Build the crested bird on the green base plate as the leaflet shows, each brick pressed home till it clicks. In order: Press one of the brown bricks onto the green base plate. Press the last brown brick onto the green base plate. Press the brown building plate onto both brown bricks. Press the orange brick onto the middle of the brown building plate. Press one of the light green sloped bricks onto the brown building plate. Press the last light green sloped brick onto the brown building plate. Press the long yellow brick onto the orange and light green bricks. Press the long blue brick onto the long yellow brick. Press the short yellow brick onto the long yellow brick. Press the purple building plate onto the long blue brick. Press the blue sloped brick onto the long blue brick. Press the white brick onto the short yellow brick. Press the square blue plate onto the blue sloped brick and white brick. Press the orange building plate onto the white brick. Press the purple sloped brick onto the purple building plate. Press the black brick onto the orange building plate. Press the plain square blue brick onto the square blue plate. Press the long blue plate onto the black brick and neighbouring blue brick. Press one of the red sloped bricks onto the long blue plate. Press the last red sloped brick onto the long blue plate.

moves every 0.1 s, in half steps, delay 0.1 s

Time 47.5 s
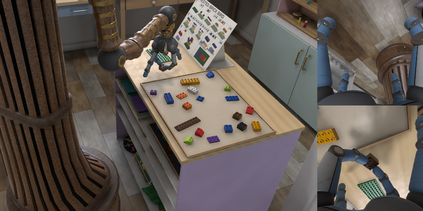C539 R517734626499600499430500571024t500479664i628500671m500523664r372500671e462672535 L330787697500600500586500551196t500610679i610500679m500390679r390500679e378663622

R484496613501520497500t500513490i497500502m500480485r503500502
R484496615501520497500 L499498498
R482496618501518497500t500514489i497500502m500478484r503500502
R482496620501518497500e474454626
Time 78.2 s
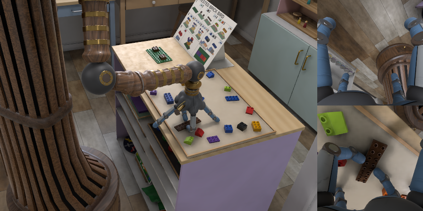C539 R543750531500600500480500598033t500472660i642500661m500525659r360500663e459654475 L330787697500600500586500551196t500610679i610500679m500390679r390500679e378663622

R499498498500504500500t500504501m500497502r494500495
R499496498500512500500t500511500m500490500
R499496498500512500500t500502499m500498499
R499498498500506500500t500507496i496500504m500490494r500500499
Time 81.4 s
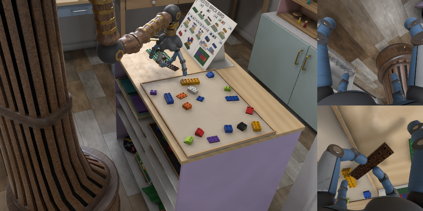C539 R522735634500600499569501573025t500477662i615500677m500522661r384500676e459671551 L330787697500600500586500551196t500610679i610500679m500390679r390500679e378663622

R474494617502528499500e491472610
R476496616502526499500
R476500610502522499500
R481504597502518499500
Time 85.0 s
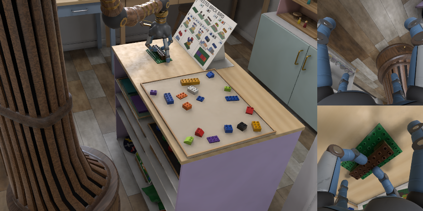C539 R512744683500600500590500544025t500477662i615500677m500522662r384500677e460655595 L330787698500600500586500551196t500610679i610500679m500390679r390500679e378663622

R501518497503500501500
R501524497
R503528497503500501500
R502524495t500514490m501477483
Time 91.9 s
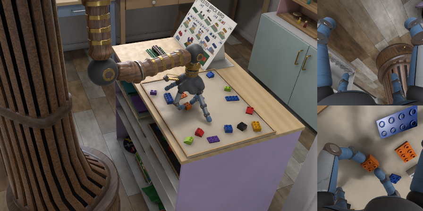C539 R545748561500600500576500565036t500472663i645500658m500528663r360500663e458668506 L330787697500600500586500551196t500610679i610500679m500390679r390500679e378663622

Rt500503497i498500502m500495496r499500499
Rt500508492i494500505m500486488r504500503
Rt500514487i492500506m500477481r507500506
R499496498i492500506r508500506
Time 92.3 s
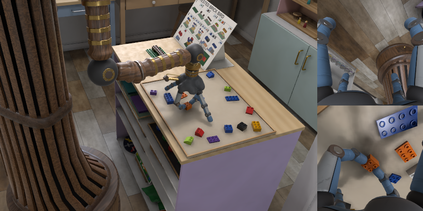C539 R546748561500600500576500565026t500477662i642500661m500523661r358500661e458668506 L330787697500600500586500551196t500610679i610500679m500390679r390500679e378663622

R497490499t500515490i492500506m500477484r508500506
R495484504i492500505r508500506
R495478513i492500505r508500505
R493476527i492500505r508500505
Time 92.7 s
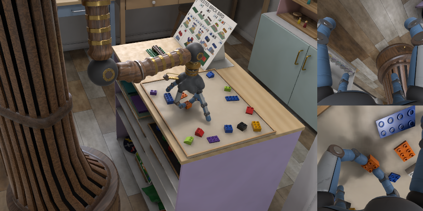C539 R545745562500600500576500565025t500478662i632500668m500523662r367500668e458668506 L330787697500600500586500551196t500610679i610500679m500390679r390500679e378663622

R486476546500502500500i492500505m500477483r508500505
R480478566i492500504r508500505
R475480584500504500500i492500504r507500504
R471482599500506500500i493500504
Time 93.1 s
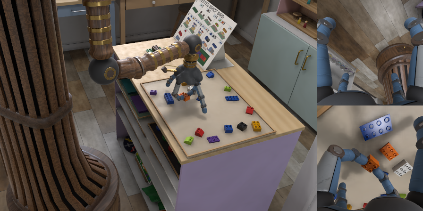C539 R543741572500600500577500564025t500478662i624500673m500523662r375500673e458669511 L330787697500600500586500551196t500610679i610500679m500390679r390500679e378663622

R468484613500506500500
R467486621500506500500i496500502r502500501
R466486623500508500500
R464486622500508500500
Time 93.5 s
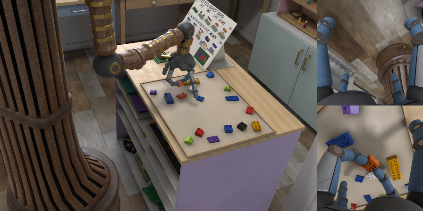C539 R536738596500600500580500560025t500478662i617500676m500523662r380500676e460672526 L330787697500600500586500551196t500610679i610500679m500390679r390500679e378663622

R464488622502508499500
R466488623502510499500
R465486621500510500500
R465486621500508500500
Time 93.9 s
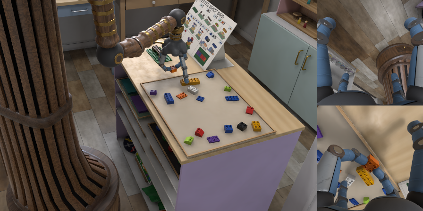C539 R528735624500600500584500554025t500478662i615500677m500523662r381500676e460672546 L330787697500600500586500551196t500610679i610500679m500390679r390500679e378663622

R465488621502508499500
R465488621502508499500e489474606
R465488621502508499500
R465492615502506499500
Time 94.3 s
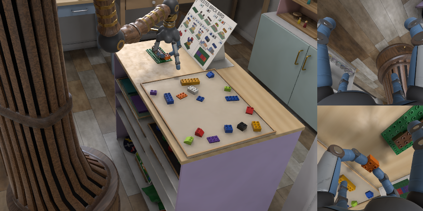C539 R520733655500600499588501548025t500478662i615500677m500523662r381500676e458665574 L330787697500600500586500551196t500610679i610500679m500390679r390500679e378663622

R471498601502506499500
R477506585
R482512566502502499500
R488518545502502499500
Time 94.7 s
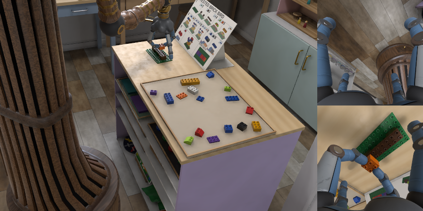C539 R514734677500600499590501544025t500478662i615500677m500523662r381500676e458658591 L330787698500600500586500551196t500610679i610500679m500390679r390500679e378663621

R494522525
R498520510
R500514500
hold
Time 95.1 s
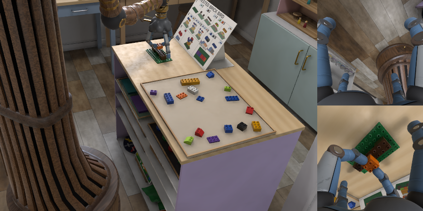C539 R512738683500600499590500544025t500478662i615500677m500523662r381500676e459656594 L330787698500600500586500551196t500610679i610500679m500390679r390500679e378663621

hold
R500500496
hold
hold
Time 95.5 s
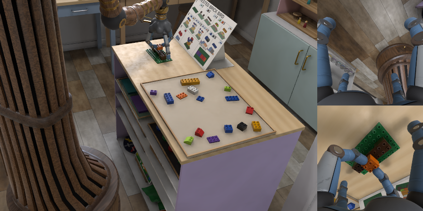C539 R512739682500600500590500544025t500478662i615500677m500523662r381500676e459656593 L330787697500600500586500551196t500610679i610500679m500390679r390500679e378663621

hold
hold
R503498497
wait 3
R499502498
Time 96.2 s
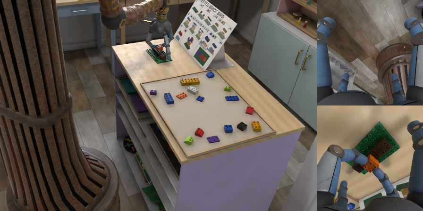C539 R513739682500600500590500544025t500478662i615500677m500523662r381500676e459656593 L330787698500600500586500551196t500610679i610500679m500390679r390500679e378663622

R498508496
R500508496503500501500
R501506497
R501506497
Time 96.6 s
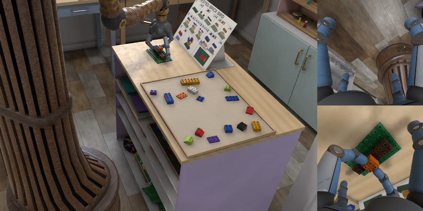C539 R512741682500600501590500544025t500478662i615500677m500523662r381500676e459656593 L330787698500600500586500551196t500610679i610500679m500390679r390500679e378663622

R499506498
R499508498
R499510498
R501514497
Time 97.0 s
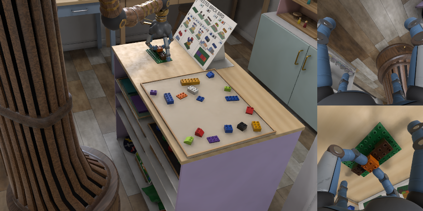C539 R512742682500600501590500544025t500478662i615500677m499523662r381500676e459656593 L330787697500600500586500551196t500610679i610500679m500390679r390500679e378663622

R500516496
R500512496
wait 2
R500506496t500507495m500487492
R500502496t500501500m500499500
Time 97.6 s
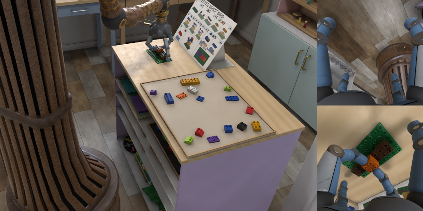C539 R512742682500600501590500544025t500478661i615500677m499523661r381500676e459656593 L330787697500600500586500551196t500610679i610500679m500390679r390500679e378663622

R498500496t500499500m500501500
R498496496t500498500m500502500
Rt500498500m500502500
Rt500497500m500502500
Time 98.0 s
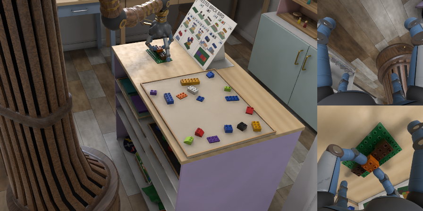C539 R512742682500600501590500544029t500476662i615500677m499525662r381500676e459656593 L330787698500600500586500551196t500610679i610500679m500390679r390500679e378663622

Rt500495500i513500494m500505500r489500494
Rt500495501i517500491r484500490
Ri517500490m500503501r480500487
R501492497t500498501i516500489m500502501r484500488
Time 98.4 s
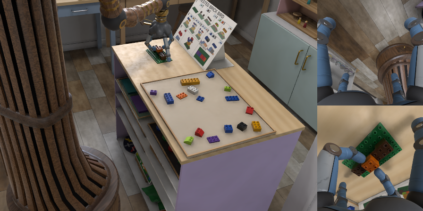C539 R512742682500600501590500544038t500471662i626500672m499529662r372500671e459656593 L330787698500600500586500551196t500610679i610500679m500390679r390500679e378663622

R501482497i514500490r489500491
R501472488t500499500i511500492r495500495
R504462474500498500500r495500496
R509460452500496500500i502500498r497500497
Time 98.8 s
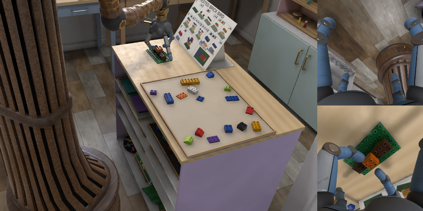C539 R513739681500600501590500544042t500469663i644500660m499531663r359500662e459657592 L330787698500600500586500551196t500610679i610500679m500390679r390500679e378663622

R513466428498494501500
R517476407498492501500i502500498r495500496
R519486388498490501500i503500497r497500497
R521496378498488501500
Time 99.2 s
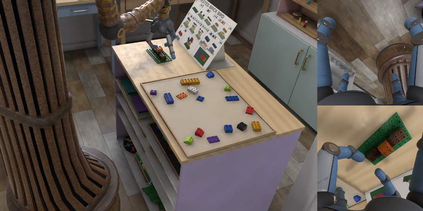C539 R515731667500600501588500548042t500469663i643500660m499531663r360500663e457663579 L330787698500600500586500551196t500610679i610500679m500390679r390500679e378663622

R523502377498486501500r495500496
R523504377498484501500r495500496
R522504375498482501500
R521504378498482501500i504500496r496500496
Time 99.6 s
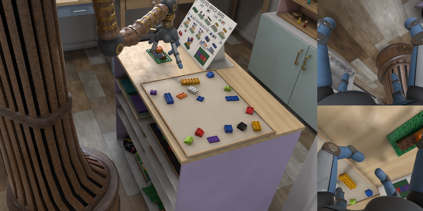C539 R520731641500600501582500557042t500469663i643500660m499531663r358500661e459670556 L330787697500600500586500551196t500610679i610500679m500390679r390500679e378663622

R521504378499482503500
R521504378501482502500
R521504378500480500500e505496401
R520504381498480501500e506492403
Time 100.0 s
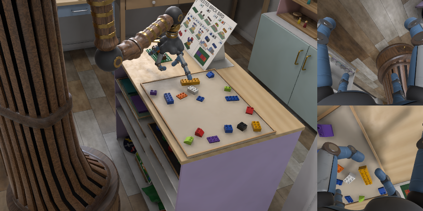C539 R525731614500600501573500568042t500469663i643500660m499531663r354500658e459672533 L330787697500600500586500551196t500610679i610500679m500390679r390500679e378663622

R520504381498480501500
R522504380500480500500
R520504381500480500500
R520502381500482500500
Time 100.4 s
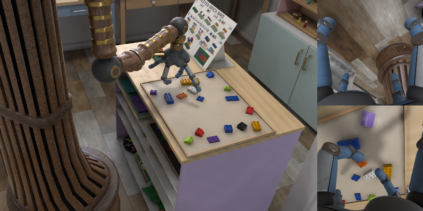C539 R530732584500600501559500581042t500469663i643500660m499531663r354500657e459668505 L330787697500600500586500551196t500610679i610500679m500390679r390500679e378663622

R519502379500482500500
R519502379498482501500e494468415
R520504381498482501500
R521504383500482500500
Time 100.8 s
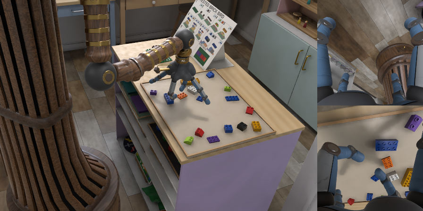C539 R534733560499600500549500587042t500469663i643500660m499531663r354500657e458663490 L330787697500600500586500551196t500610679i610500679m500390679r390500679e378663622

R519502379499484498500
R519502379499484498500
R518504382500486500500
R517506389500488500500
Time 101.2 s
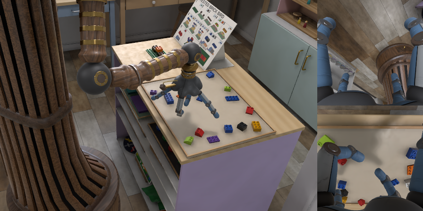C539 R539734534500600500536500593042t500469663i643500660m499531663r354500657e455654474 L330787697500600500586500551196t500610679i610500679m500390679r390500679e378663622

R518506399500490500500
R514506415500492500500
R509508432499494498500
R507510448
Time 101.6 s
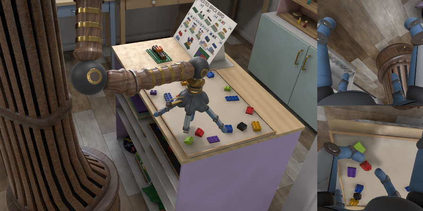C539 R543736512499600500528500596042t500469663i643500660m499531663r354500657e453647464 L330787697500600500586500551196t500610679i610500679m500390679r390500679e378663622

R503512463
R501512478
R499510489
hold
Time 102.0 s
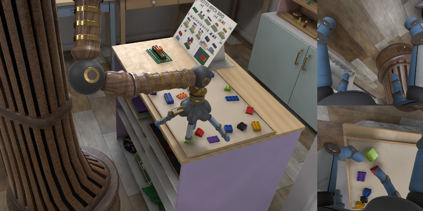C539 R545738503500600500527500596042t500469663i643500660m499531663r354500657e452645462 L330787697500600500586500551196t500610679i610500679m500390679r390500679e378663622

R498500501
hold
hold
hold
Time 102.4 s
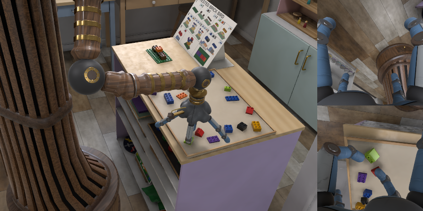C539 R545739503500600500527500596042t500469663i643500660m499531663r354500657e452645462 L330787697500600500586500551196t500610679i610500679m500390679r390500679e378663622

hold
R496498500
hold
R496498502
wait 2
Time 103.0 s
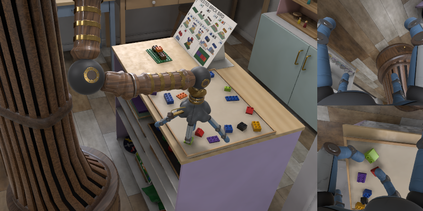C539 R544739503500600500527500596042t500469663i643500660m499531663r354500657e452645462 L330787697500600500586500551196t500610679i610500679m500390679r390500679e378663622

hold
R497512499
R496526502
R496532502
R497530499t500501500i503500498
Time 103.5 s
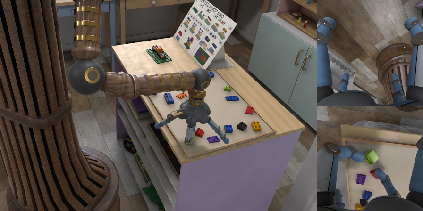C539 R544743504500600500527500596042t500469663i643500660m499531663r354500657e453646463 L330787697500600500586500551196t500610679i610500679m500390679r390500679e378663622

R497520499t500503498i502500498m501496498r502500502
R497510497t500502500i502500498m501499500r500500501
R497504497t500503499i499500500m500496498r502500502
Rt500500501i501500499m500501501r500500499
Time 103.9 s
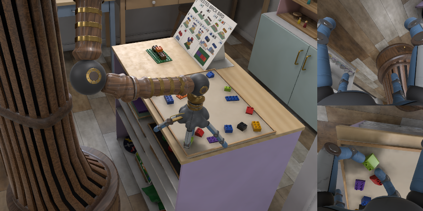C539 R544747504500600500527500596038t500471662i645500658m500529662r354500658e453647464 L330787697500600500586500551196t500610679i610500679m500390679r390500679e378663622

hold
R500498500r496500496
Rt500502500m500498500r496500496
Rt500508500m500492500
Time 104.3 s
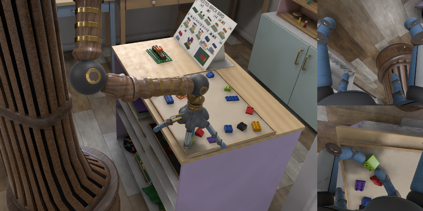C539 R544748504500600500527500596038t500471663i646500657m500529663r358500661e453647464 L330787697500600500586500551196t500610679i610500679m500390679r390500679e378663622

R497496499t500512500m500488500
Rt500501499m500498499
Rt500505495i495500504m500490492r497500498
Rt500511489i493500506m500481483r501500501
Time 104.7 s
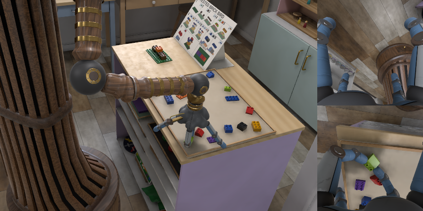C539 R544747504500600500527500596028t500477664i646500657m500525665r359500662e453647464 L330787697500600500586500551196t500610679i610500679m500390679r390500679e378663622

Rt500515488i492500506m500478482r505500504
R497494499t500514490i492500506m499479485r509500507
R498488501t500514490i492500506m498479486r509500506
R497482508i492500505r506500505
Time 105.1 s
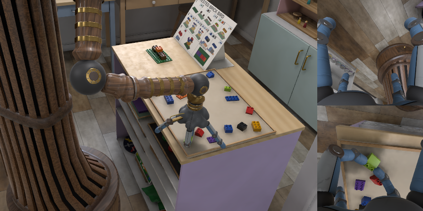C539 R544747504500600500527500596025t500478661i638500664m501523660r363500665e453647464 L330787697500600500586500551196t500610679i610500679m500390679r390500679e378663622

R495478518i492500505r506500504
R490476535500502500500i492500505r508500505
R487476554500504500500i492500505m498479485r506500504
R483480574500506500500i492500504r504500502
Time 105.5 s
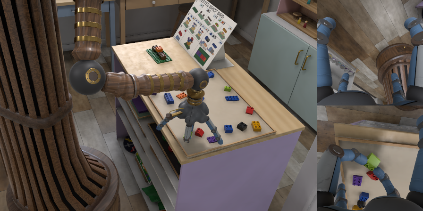C539 R543743508500600500528500596025t500478662i628500670m501523661r372500671e452647464 L330787697500600500586500551196t500610679i610500679m500390679r390500679e378663622

R482482590500508500500i491500504r502500501
R479484604500510500500i493500504
R475486615501512502500i495500503r503500501
R475488619501514502500
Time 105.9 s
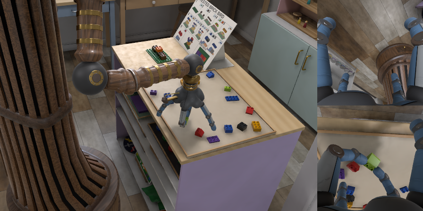C539 R540739528500600500534500594025t500478662i618500675m501523661r376500674e453653472 L330787697500600500586500551196t500610679i610500679m500390679r390500679e378663622

R476488621500514500500
R475488619500514500500m497479485r504500502e518534569
R475488619500516500500e518534573
R475490619500518500500e513534582
